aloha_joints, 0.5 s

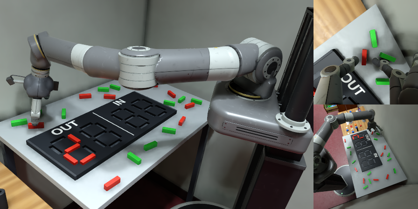R joints -45 90 -83 68 68 89 7, 785 140 855, 17 5 -98, 54 -84 5, 36, tips 0 -31 176, 30 124 157, 0 28 178, -30 125 157. Torso joints 796. Camera 154 883 1439, 20 -86 -48, -95 -28 11
[-0.778, 1.579, -1.441, 1.182, 1.184, 1.560, 0.114, 0.24, 0.000, -0.031, 0.176, 0.030, 0.124, 0.157, 0.000, 0.028, 0.178, -0.030, 0.125, 0.157, 0.796]

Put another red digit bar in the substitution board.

[-0.778, 1.608, -1.426, 1.169, 1.220, 1.516, 0.146, 0.15, 0.000, -0.023, 0.176, 0.030, 0.124, 0.158, 0.000, 0.020, 0.178, -0.030, 0.124, 0.157, 0.796]
